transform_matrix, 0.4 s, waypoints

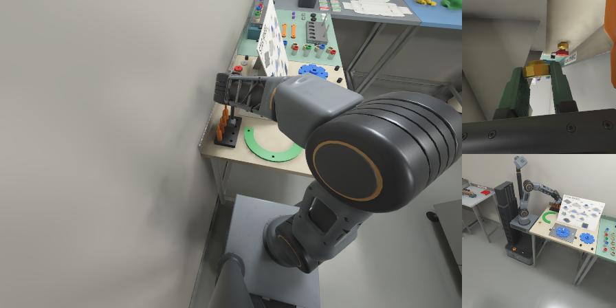R 494 247 100, 76 -9 -64, -6 98 -21, 28. Base. Head 12 60. Camera 5 180 497, 49 10 -87, 21 -98 0
matrix: -0.641 -0.062 0.765 0.494 -0.197 0.977 -0.085 0.247 -0.742 -0.205 -0.638 0.100; gripper: 0.028
base: 0.000 0.000 0.000
head: 0.210 1.049

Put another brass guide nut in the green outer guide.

matrix: -0.635 0.147 0.758 0.438 -0.047 0.972 -0.229 0.183 -0.771 -0.181 -0.611 0.074; gripper: 0.000
